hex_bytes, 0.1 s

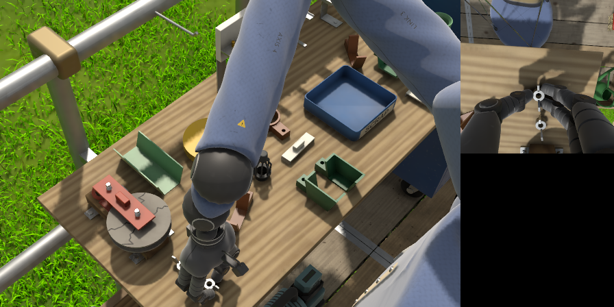R -38 1044 508, 0 100 0, -70 -1 -72, 13, tips 0 -19 176, 15 17 178, -15 16 178. Camera 1066, 0 79 62, 100 0 0

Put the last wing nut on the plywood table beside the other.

800800800800800800DFB8007ED8008008127FF8008127FF
